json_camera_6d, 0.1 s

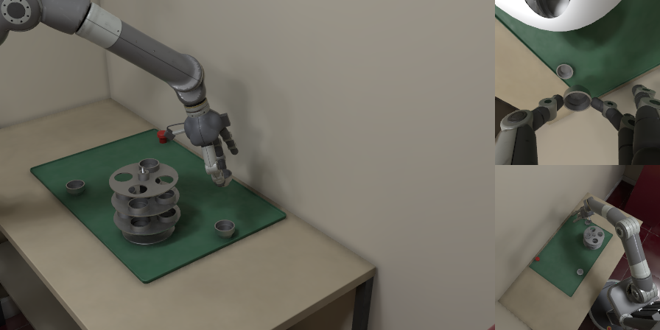R -70 14 1644, 28 83 48, 4 -51 86, 48, tips 0 -37 176, 30 103 173, 0 34 178, -30 100 174. Base. Camera 999, 0 -87 -49
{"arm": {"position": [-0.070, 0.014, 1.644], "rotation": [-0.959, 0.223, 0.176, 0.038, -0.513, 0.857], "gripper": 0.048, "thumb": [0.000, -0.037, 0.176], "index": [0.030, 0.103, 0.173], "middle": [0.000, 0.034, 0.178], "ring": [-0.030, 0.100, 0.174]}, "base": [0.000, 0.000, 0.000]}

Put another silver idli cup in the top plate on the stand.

{"arm": {"position": [-0.112, -0.003, 1.624], "rotation": [-0.957, 0.186, 0.222, 0.100, -0.508, 0.855], "gripper": 0.033, "thumb": [0.000, -0.021, 0.172], "index": [0.030, 0.101, 0.174], "middle": [0.000, 0.012, 0.171], "ring": [-0.030, 0.096, 0.175]}, "base": [0.000, 0.000, 0.000]}
